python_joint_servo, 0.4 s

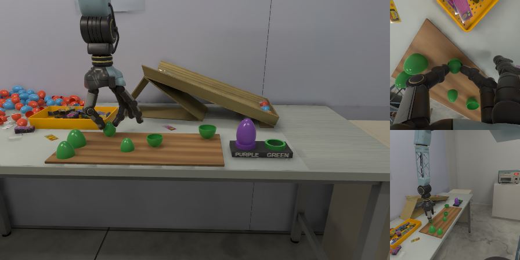R joints -3 86 1 85 -2 8 50, 673 41 59, 0 0 -100, 71 -71 0, 22, tips 0 -24 176, 30 95 176, 0 22 179, -30 94 176. Torso joints 909. Camera -148 -324 355, 93 10 -35, 11 -99 1
arm.servo_j([-0.057, 1.509, 0.010, 1.482, -0.035, 0.145, 0.876])
arm.gripper.move(0.022)
arm.move_thumb(0.000, -0.024, 0.176)
arm.move_index(0.030, 0.095, 0.176)
arm.move_middle(0.000, 0.022, 0.179)
arm.move_ring(-0.030, 0.094, 0.176)
torso.move(0.909)

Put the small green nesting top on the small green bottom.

arm.servo_j([-0.051, 1.498, 0.011, 1.504, -0.044, 0.135, 0.862])
arm.gripper.move(0.029)
arm.move_thumb(0.000, -0.026, 0.176)
arm.move_middle(0.000, 0.025, 0.179)
arm.move_ring(-0.030, 0.095, 0.176)
